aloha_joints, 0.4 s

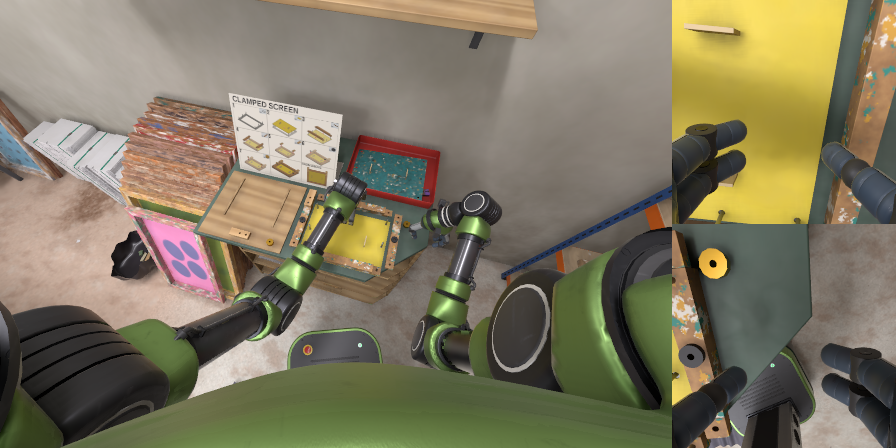R joints 29 -1 110 42 -109 96, 428 -333 88, 0 0 -100, -36 -93 0, 51, tips 0 -34 145, 12 34 147, -12 34 147. L joints -36 20 81 -11 -64 -163, 555 -98 77, -3 1 -100, 94 -34 -3, 52, tips 0 35 146, 12 -34 146, -12 -34 146. Torso joints 712. Base. Head -5 62. Camera 98 -7 859, 47 -4 -88, -8 -100 0
[-0.622, 0.353, 1.410, -0.186, -1.120, -2.847, 0.41, 0.000, 0.035, 0.146, 0.012, -0.034, 0.146, -0.012, -0.034, 0.146, 0.504, -0.025, 1.923, 0.739, -1.902, 1.681, 0.40, 0.000, -0.034, 0.145, 0.012, 0.034, 0.147, -0.012, 0.034, 0.147, 0.712, 0.000, 0.000, 0.000, -0.081, 1.079]

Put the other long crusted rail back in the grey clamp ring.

[-0.588, 0.564, 1.000, -0.195, -0.887, -2.836, 0.41, 0.000, 0.035, 0.146, 0.012, -0.033, 0.146, -0.012, -0.033, 0.146, 0.504, -0.027, 1.926, 0.739, -1.903, 1.682, 0.41, 0.000, -0.035, 0.145, 0.012, 0.034, 0.147, -0.012, 0.034, 0.147, 0.712, 0.000, 0.000, 0.000, -0.080, 1.079]
